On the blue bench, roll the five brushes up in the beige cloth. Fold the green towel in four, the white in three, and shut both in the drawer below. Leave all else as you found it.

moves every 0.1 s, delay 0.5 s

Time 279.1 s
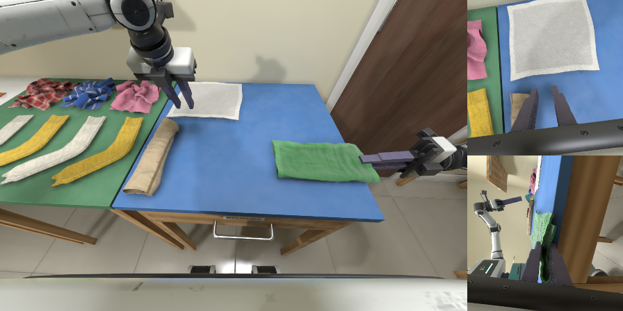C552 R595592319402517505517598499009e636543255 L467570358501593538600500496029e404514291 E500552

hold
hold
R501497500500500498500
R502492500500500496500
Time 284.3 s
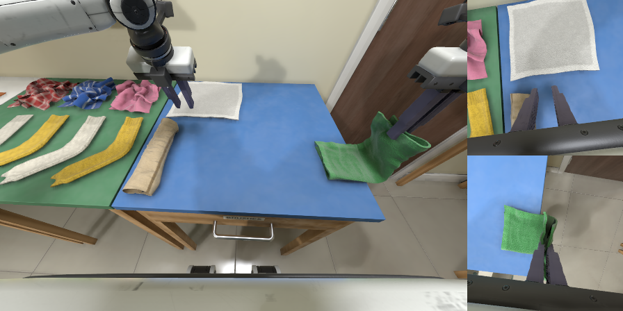C552 R599565319505600500600495495005e634517259 L467570358501593538600500496029e404514291 E500552

R497501500
R499500500500500499500
R500500500
hold
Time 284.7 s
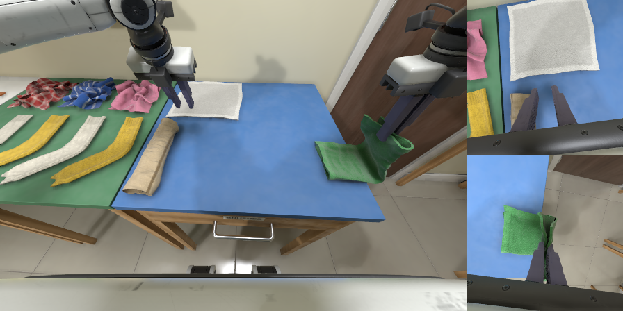C552 R594566319518598500598482495005e630515265 L467570358501593538600500496029e404514291 E500552

hold
hold
hold
R498501500500500497500
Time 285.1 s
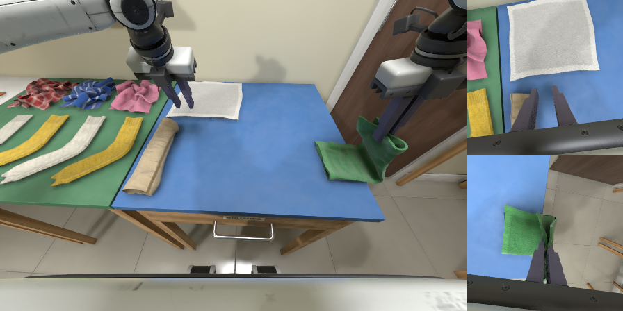C552 R593567319521598499598479495005e629514266 L467570358501593538600500496029e404514291 E500552

R495502500500500495500e493490507
R492502501500499492500e489486511
R491502501500500491500e485484514
R490504500499500490500e482482515
R490505500499500490500e480480514
R491505501500500490500e479481514
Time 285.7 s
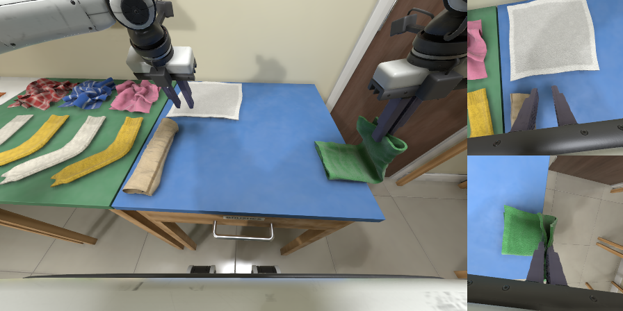C552 R592567319524597499597476495005e628513268 L467570358501593538600500496029e404514291 E500552

R491504501500500490500e479486515
R491505500499500490500e477487516
R491506500499500491500e475486515
R491505501500500491500e475490515
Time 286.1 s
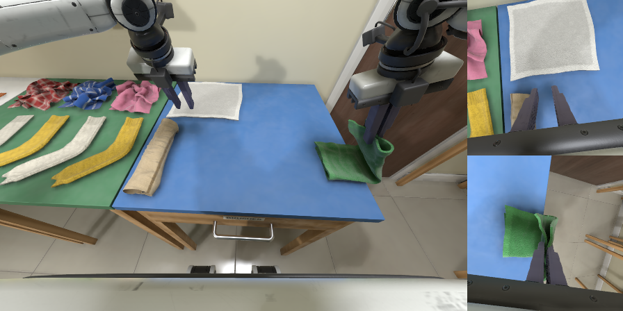C552 R588569320538592498592462495005e621505274 L467570358501593538600500496029e404514291 E500552

R491506501500500491500e476495515
R491507500500500491500e477500516
R492507500500500491500e477502516
R492507501499500491500
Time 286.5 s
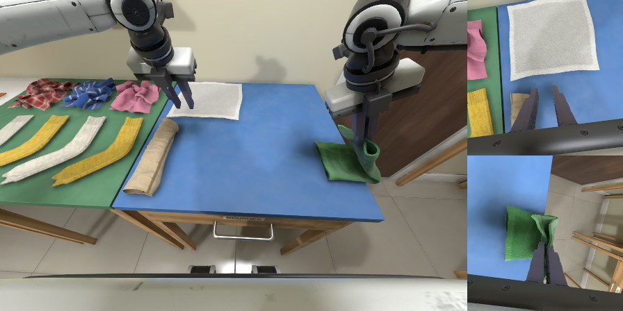C552 R584572320551586497586449496005e610499281 L467571358501593538600500496029e404514291 E500552

R493508500499500491500
R493508500500499491500e474502513
R494508500500500491500e472500511
R494508500500500492500e473500510
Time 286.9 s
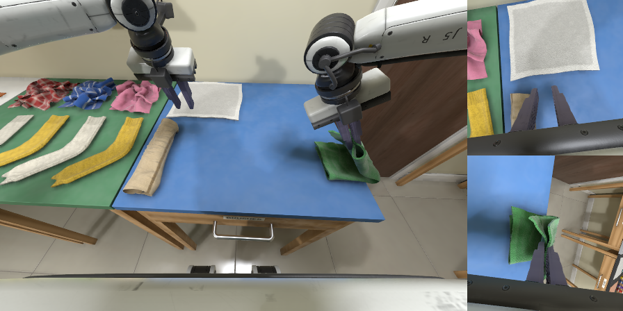C552 R580574320562578497578438496005e600498287 L467570358501593538600500496029e404514291 E500552

R495507501499500493500e476501508
R496505501500500494500
R497504500500500496500
hold
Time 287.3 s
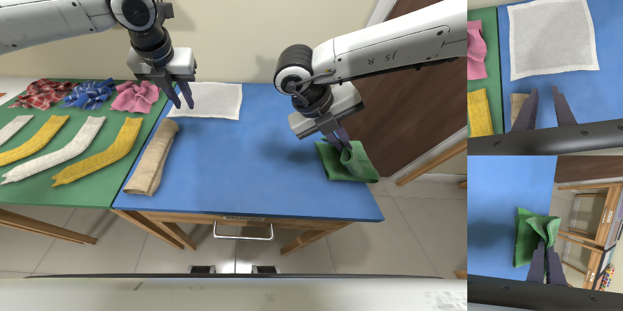C552 R577578320573569497569427496005e589499293 L467570358501593538600500496029e404514291 E500552

R500501500
hold
hold
R499501500500500498500
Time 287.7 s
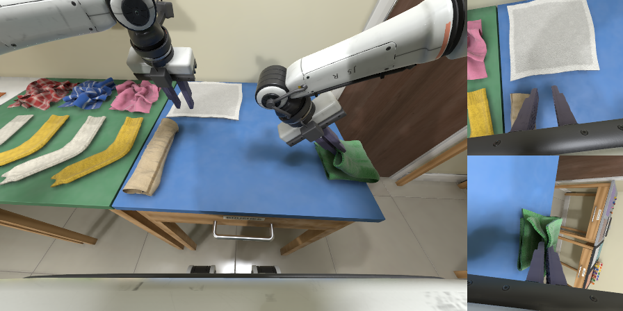C552 R575580320578562496562422497005e581500296 L467570358501593538600500496029e404514291 E500552

R499503500
R498504500500500497500
R498505500500500497500
R498506500500500497500
R498507500500500497500
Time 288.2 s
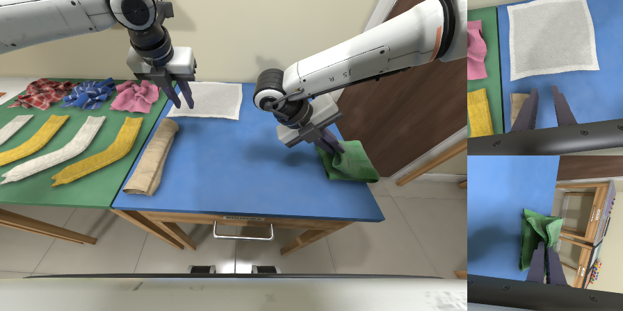C552 R575580320578562496562421497005e580500296 L467570358501593538600500496029e404514291 E500552

R499507500
R499506500500500498500
R499504500
R500503500
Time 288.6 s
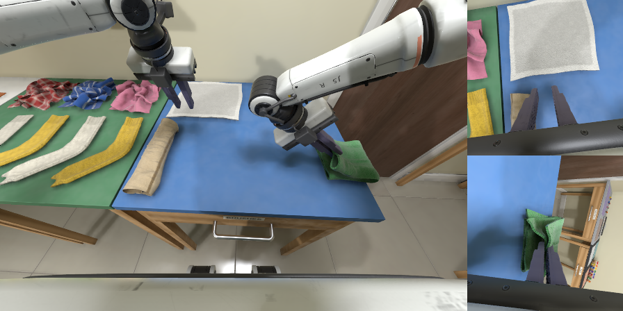C552 R574582320581559496559419497005e577502298 L467570358501593538600500496029e404514291 E500552

hold
hold
hold
R499499500499500500510
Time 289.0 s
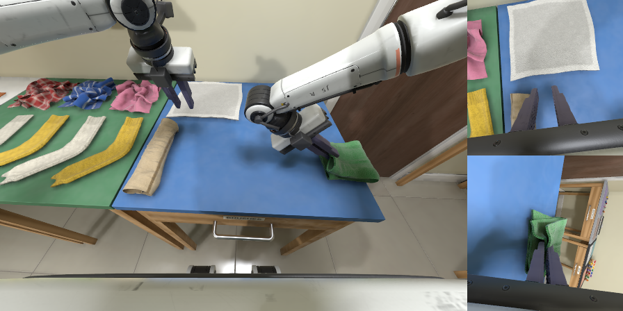C552 R574585320583556496556417497005e575505299 L467570358501593538600500496029e404514291 E500552

R499498500
R499498500
R499498500501500500517
R498497501
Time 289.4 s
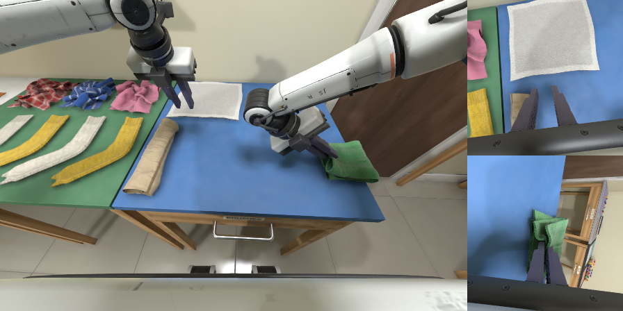C552 R574586320583556496556417497005e575505299 L467570358501593538600500496029e404514291 E500552

hold
R499499500
hold
hold
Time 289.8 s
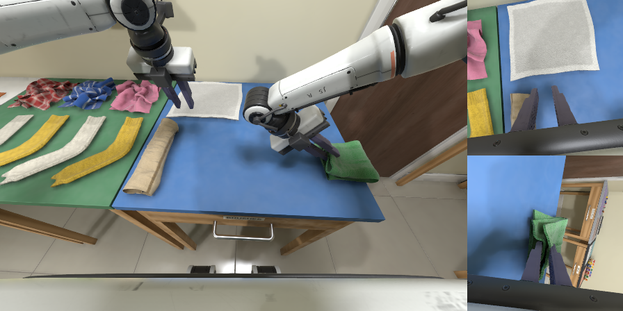C552 R573585320583556496556417497022e575504299 L467570358501593538600500496029e404514291 E500552

hold
R497499500
R494499500
R490498501
R488498501499500500503
R486497500
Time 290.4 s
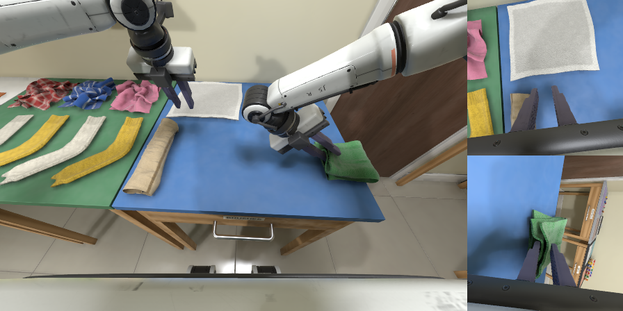C552 R573584320583556496556417497022e574504299 L467570358501593538600500496029e404514291 E500552

R486496500500500501504
R487495501501500502500e491493498
R488495501500500503500e492490497
R489494501500500505500
